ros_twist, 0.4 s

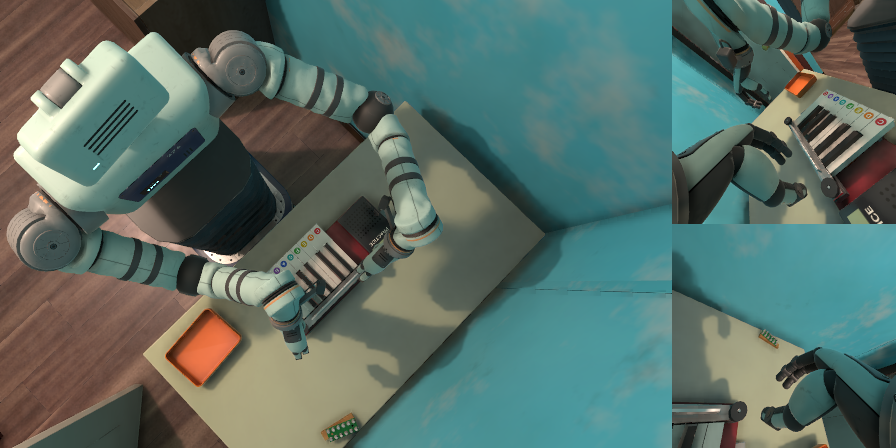R 532 -54 170, -1 0 -100, 81 -59 -1, 35, tips 13 16 104, 20 63 105, 5 63 105. L 532 170 170, 0 -1 -100, -7 100 0, 35, tips 13 -16 105, 20 -63 105, 5 -63 105. Base. Camera 499 69 1208, -8 10 -99, 71 71 1

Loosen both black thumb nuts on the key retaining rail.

right_twist: {linear: {x: 0.006, y: -0.001, z: -0.121}, angular: {x: -0.01, y: 0.08, z: 0.00}}
right_gripper: {position: 0.035}
right_thumb: {thumb_x: 0.000, thumb_y: 0.000, thumb_z: 0.000}
right_index: {index_x: 0.000, index_y: 0.000, index_z: 0.000}
right_middle: {middle_x: 0.000, middle_y: 0.000, middle_z: 0.000}
left_twist: {linear: {x: -0.004, y: -0.001, z: -0.081}, angular: {x: 0.00, y: 0.00, z: 0.00}}
left_gripper: {position: 0.035}
left_thumb: {thumb_x: 0.000, thumb_y: 0.000, thumb_z: 0.000}
left_index: {index_x: 0.000, index_y: 0.000, index_z: 0.000}
left_middle: {middle_x: 0.000, middle_y: 0.000, middle_z: 0.000}
cmd_vel: {linear: {x: 0.000, y: 0.000}, angular: {z: 0.000}}
